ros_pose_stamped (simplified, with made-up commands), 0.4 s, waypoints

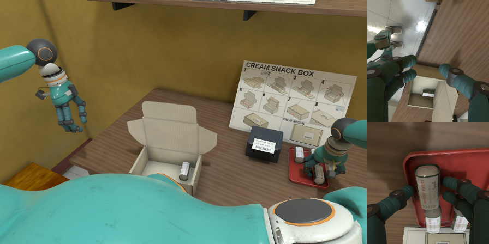R 486 -492 28, 22 -5 -97, 22 98 0, 41, tips 0 -29 146, 12 29 147, -12 29 146. L 446 302 232, -1 -14 -99, 100 0 -1, 32, tips 0 25 145, 12 -24 146, -12 -24 146. Base. Camera -119 -118 676, 80 12 -59, 12 -99 -4
right_pose: {position: {x: 0.4862, y: -0.4923, z: 0.0283}, orientation: {x: 0.109, y: 0.987, z: -0.012, w: 0.115}}
right_gripper: {position: 0.0413}
right_thumb: {thumb_x: 0.0000, thumb_y: -0.0294, thumb_z: 0.1456}
right_index: {index_x: 0.0115, index_y: 0.0293, index_z: 0.1469}
right_middle: {middle_x: -0.0115, middle_y: 0.0288, middle_z: 0.1465}
left_pose: {position: {x: 0.4462, y: 0.3018, z: 0.2317}, orientation: {x: 0.703, y: 0.707, z: -0.055, w: 0.046}}
left_gripper: {position: 0.0318}
left_thumb: {thumb_x: 0.0000, thumb_y: 0.0250, thumb_z: 0.1451}
left_index: {index_x: 0.0115, index_y: -0.0237, index_z: 0.1464}
left_middle: {middle_x: -0.0115, middle_y: -0.0241, middle_z: 0.1462}
base: {forward: 0.0000, left: 0.0000, turn_left: 0.000}

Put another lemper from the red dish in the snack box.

right_pose: {position: {x: 0.4867, y: -0.4924, z: 0.0256}, orientation: {x: 0.109, y: 0.987, z: -0.011, w: 0.114}}
right_gripper: {position: 0.0359}
right_thumb: {thumb_x: 0.0000, thumb_y: -0.0252, thumb_z: 0.1454}
right_index: {index_x: 0.0115, index_y: 0.0243, index_z: 0.1469}
right_middle: {middle_x: -0.0115, middle_y: 0.0248, middle_z: 0.1465}
left_pose: {position: {x: 0.4463, y: 0.3021, z: 0.2313}, orientation: {x: 0.703, y: 0.707, z: -0.055, w: 0.046}}
left_gripper: {position: 0.0324}
left_thumb: {thumb_x: 0.0000, thumb_y: 0.0253, thumb_z: 0.1452}
left_index: {index_x: 0.0115, index_y: -0.0240, index_z: 0.1464}
left_middle: {middle_x: -0.0115, middle_y: -0.0244, middle_z: 0.1462}
base: {forward: 0.0000, left: 0.0003, turn_left: 0.000}
